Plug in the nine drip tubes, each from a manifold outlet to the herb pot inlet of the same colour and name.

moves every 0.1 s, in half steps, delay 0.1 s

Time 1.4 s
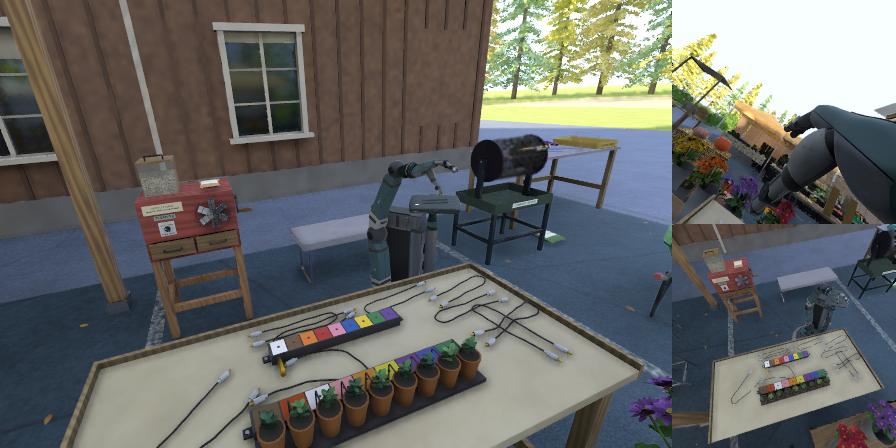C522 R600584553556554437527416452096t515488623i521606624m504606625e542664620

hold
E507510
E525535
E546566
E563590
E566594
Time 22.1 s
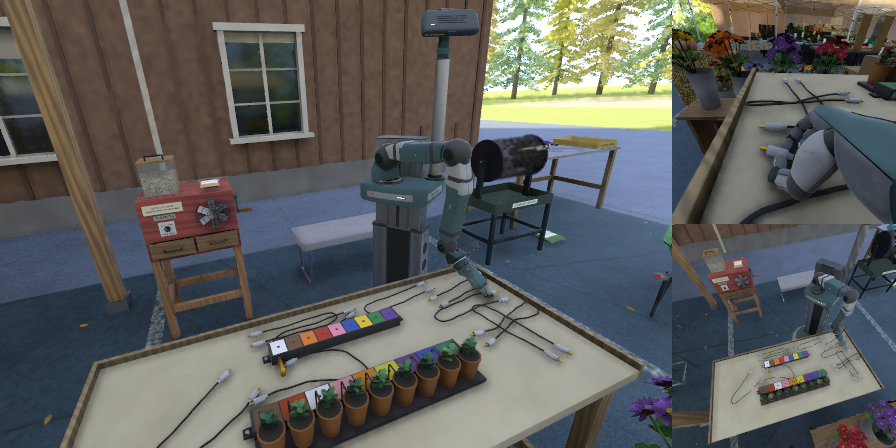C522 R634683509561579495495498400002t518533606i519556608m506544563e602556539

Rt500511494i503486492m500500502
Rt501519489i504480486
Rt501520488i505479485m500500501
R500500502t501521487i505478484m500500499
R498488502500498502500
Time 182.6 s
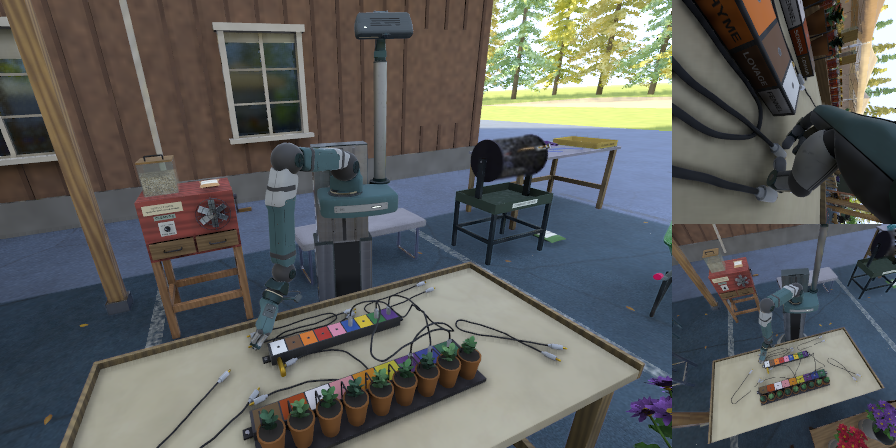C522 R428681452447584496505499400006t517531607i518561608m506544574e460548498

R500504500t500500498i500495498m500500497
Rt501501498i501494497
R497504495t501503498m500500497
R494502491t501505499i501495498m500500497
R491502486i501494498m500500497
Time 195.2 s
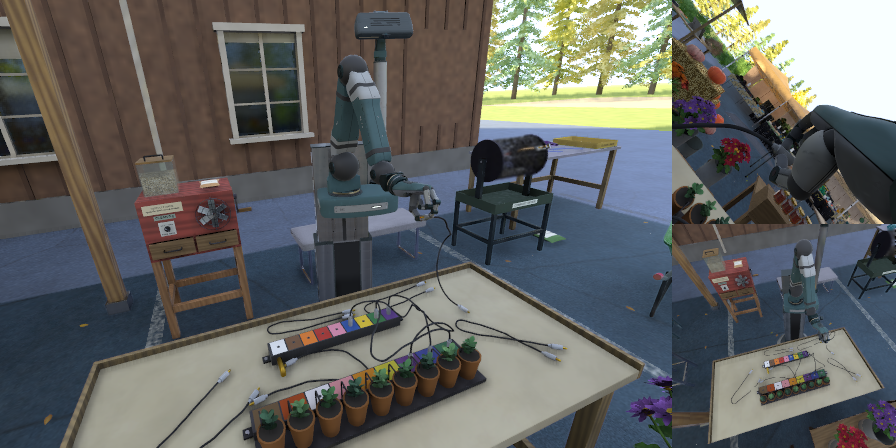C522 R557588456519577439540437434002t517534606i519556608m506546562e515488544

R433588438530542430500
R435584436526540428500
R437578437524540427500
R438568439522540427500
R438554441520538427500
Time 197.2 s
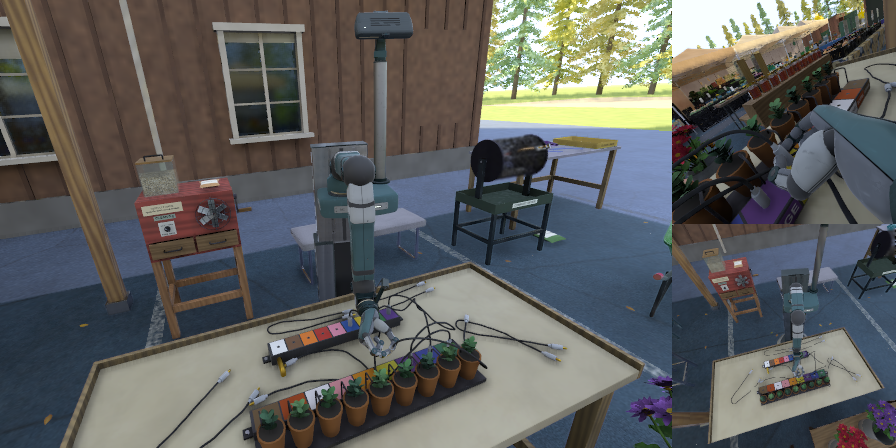C522 R529664417565541436430500429002t518534606i518556608m506546562e513558484

R500508478t503522487i505479485
R498502489t502518490i504482488
R499500496498500500500t501514493i503485491m500500499
Rt500510495i502489493
Rt501510495
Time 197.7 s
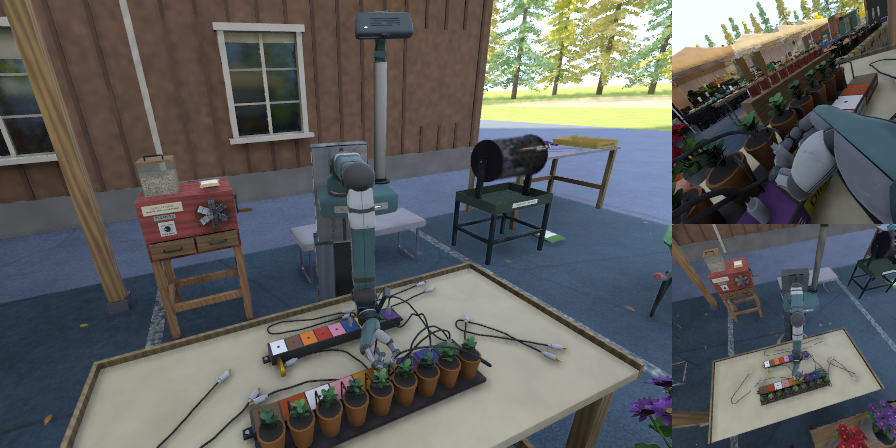C522 R529667412565541436430500429002t518534606i519556608m506546562e513562484

hold
hold
R500504498
R503510496
hold
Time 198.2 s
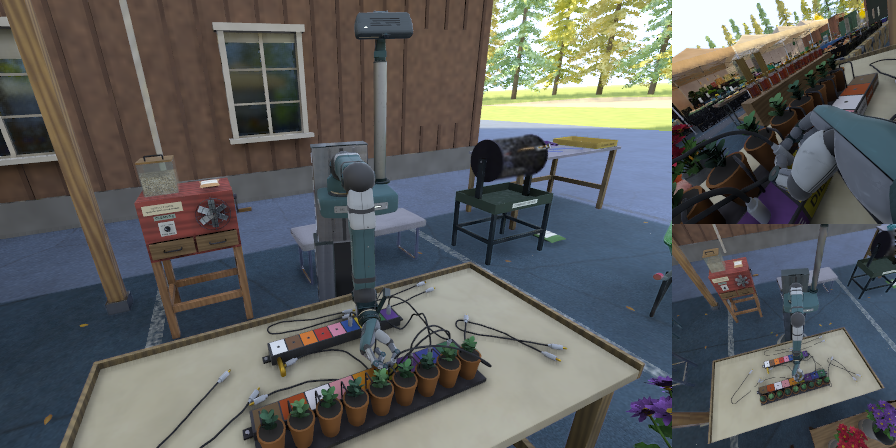C522 R529667412565541436430500429002t518534606i518556609m506546562e513562483

R500506498
R498506500
R498510502
R495508505
R492504511500502500500
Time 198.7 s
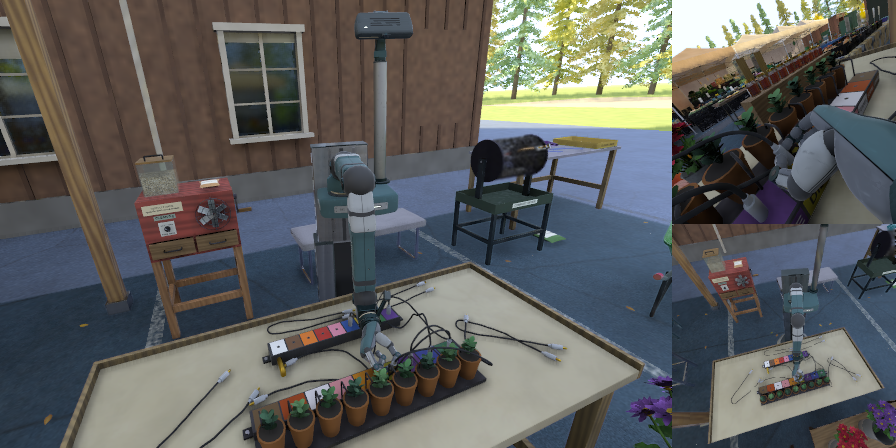C522 R529669411565541436430500429002t518534606i518556609m506546562e513564483

R489504514t501512494i503486492m500499501
R489504516t501515492i503484490
R491506513t501517490i504482488
R497506506t502519489i505480486
R500506502502500498500t502521487i505479484
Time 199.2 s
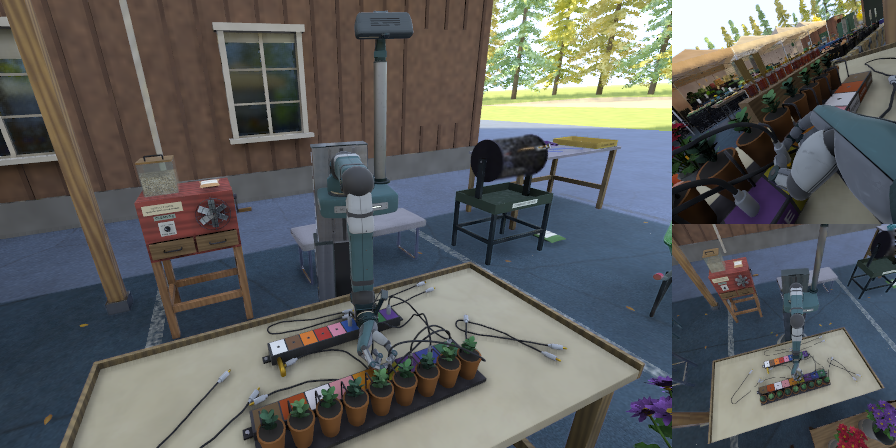C522 R527670414564540435429499430002t518534606i519557609m506545562e512564483

R499506504t502522486i505478483
hold
hold
R499508504506496509500
R500508502513494519500
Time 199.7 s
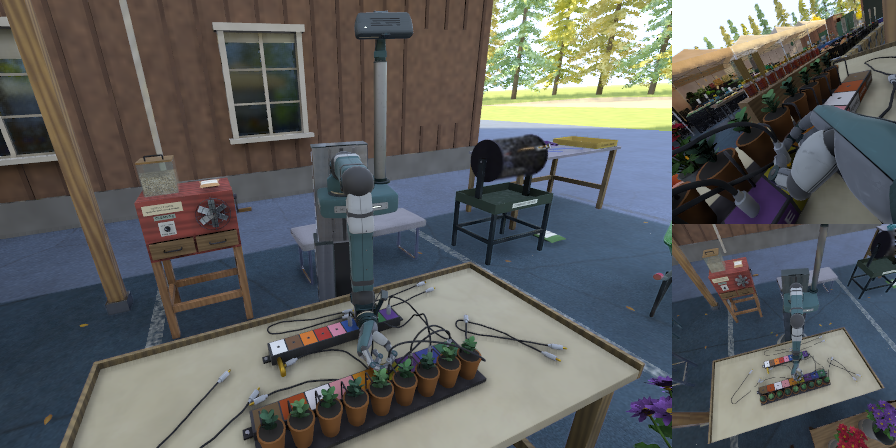C522 R527670414564540435429500430002t519534606i519557609m506545562e512564483

R500506502516492523500
R499502504514490523500
R499502504514490523500
R499502504514490521500
R499506506512494512500
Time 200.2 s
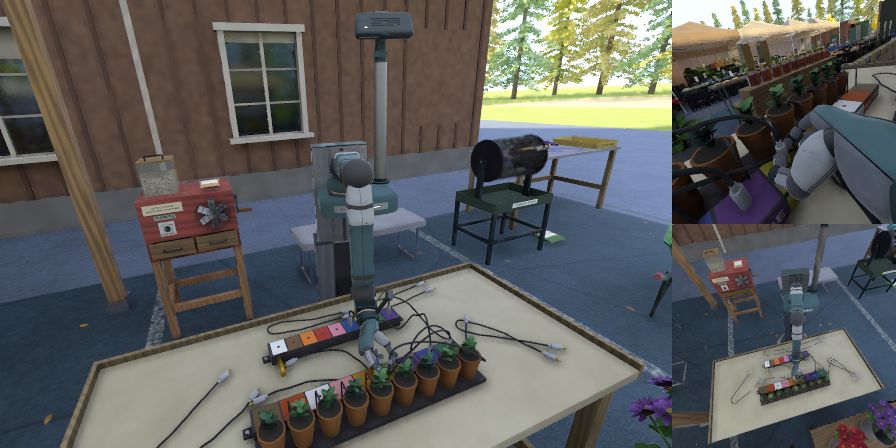C522 R527671414559558444434495425002t520534606i519557609m506545562e512558484

R500510508505498505500
R500516510
R500522510
R500526510
R502524511
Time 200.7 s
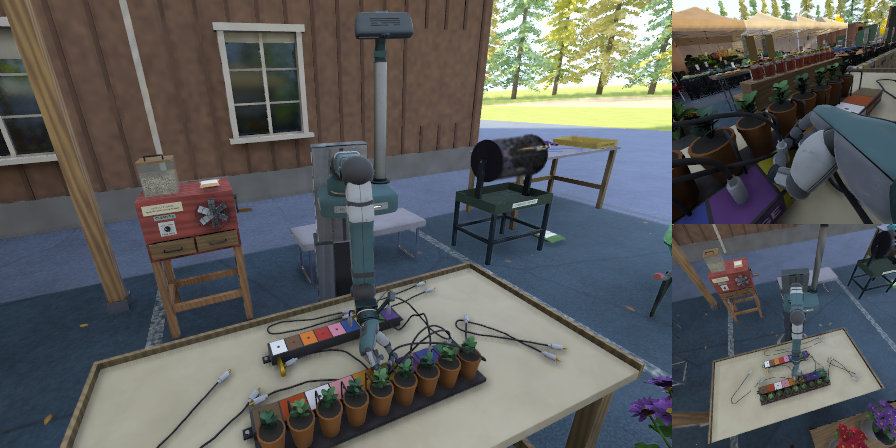C522 R527673414557563448437494423002t520535606i519557609m506545562e512558484

R502528513504500501500
hold
R500514510
R498502508
R498500508
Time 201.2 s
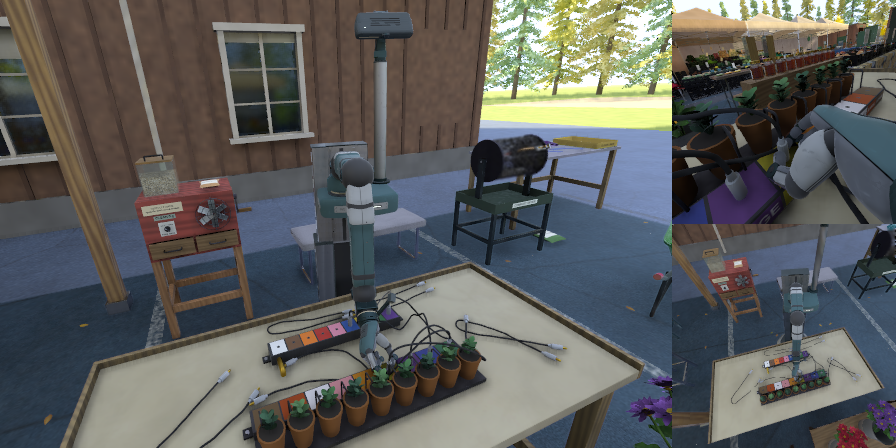C522 R528674414557564448437494422001t521535605i519557609m506545563e512559484

hold
R498502508t500521487i505476482
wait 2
Rt499514493i503485488m500500503
R497498507t498496500i500503496m500499506
R489488516500502500500t497486502i498517498m500499510
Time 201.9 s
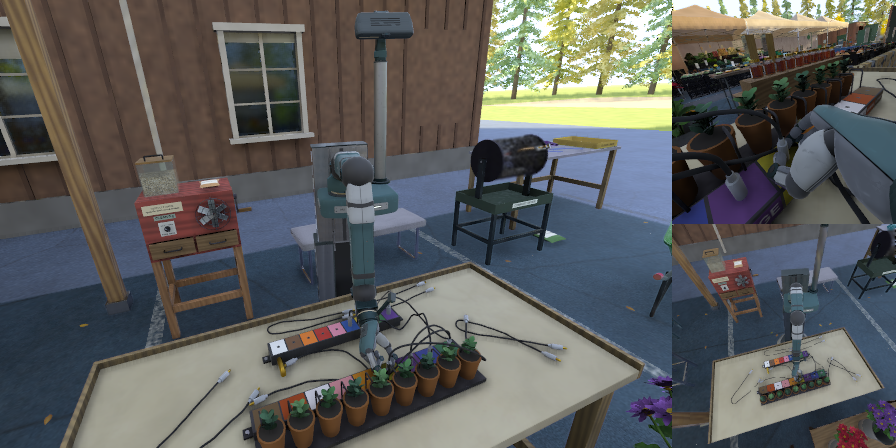C522 R527673414557564449437494422001t521536606i519558610m506545563e512558484

R477474526500504500500t496482501i497519498m500499509
R467444534500506500500i498517500m500500506
R468418539502504502500t498493499i499506499
R485396538503498507500
R508388534502490513500i500499500
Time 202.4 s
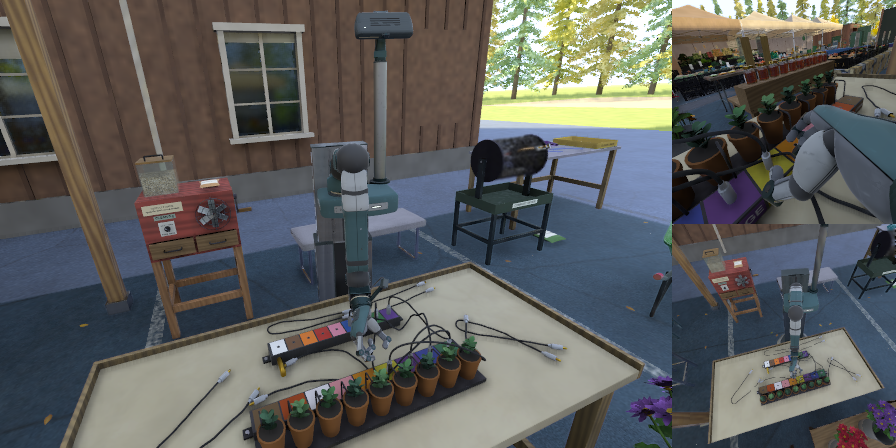C522 R521663421555565447435494425028t516518607i516577607m506543574e508546486

R536404534504480521500
R560430536504470529500
R578460540505462538500
R587482545505456540500i500499500
R590494548504452542500
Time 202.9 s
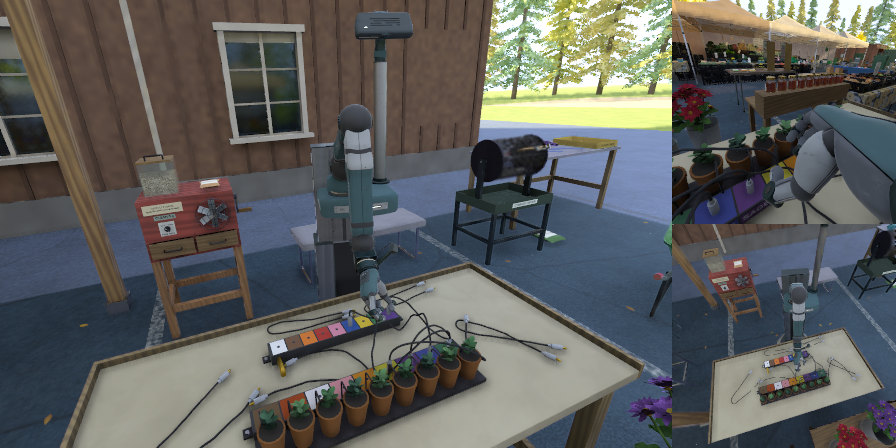C522 R530642431549578460453484413027t516518606i516576607m506544574e513522497

R592496549502450541500
R594498551500448541500
R596498551500448541500
R596498551498446540500
R596496551497444538500
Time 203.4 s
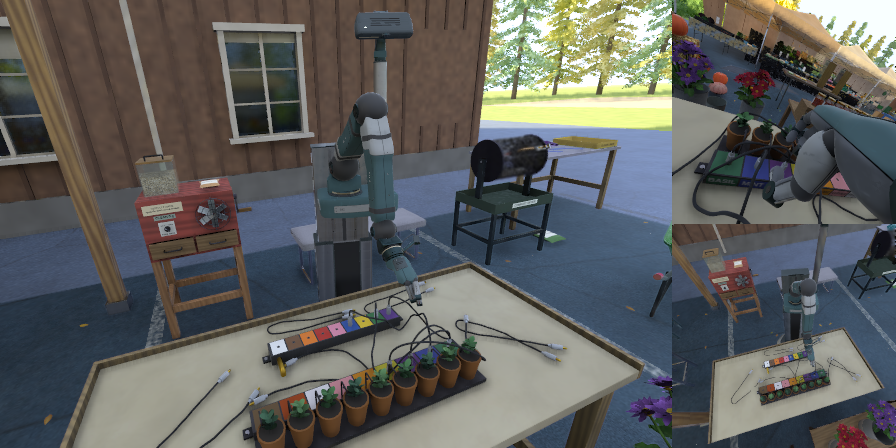C522 R552642444529593479503477403027t516518606i516575607m506544574e525515505

R594498553495444538500
R594502553493444537500
R592516552491444535500
R588534552492446533500
R580564548492450529500
